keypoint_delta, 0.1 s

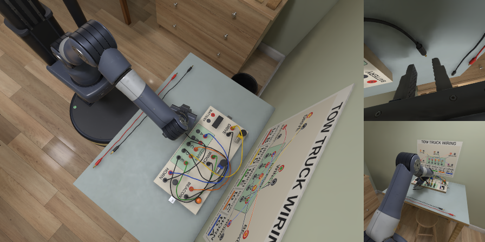R 71 782 308, 23 77 59, -91 -4 41, 28. Base. Camera 831, 7 95 31, 100 -7 0

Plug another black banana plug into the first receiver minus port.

R497516485506470532504472527 B500500500
